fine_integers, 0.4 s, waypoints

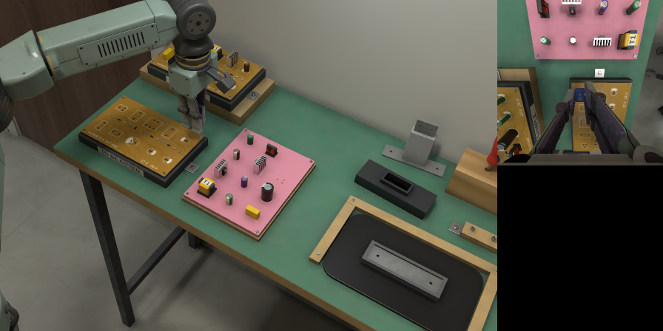R 768 188 950, 0 0 -100, -98 -21 0, 14. Camera 250 -435 1728, 49 45 -75, 71 -71 4
76813,18842,94989,24453,-19690,62,1384

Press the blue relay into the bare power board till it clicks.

73149,31521,94858,24474,-19682,-1,678
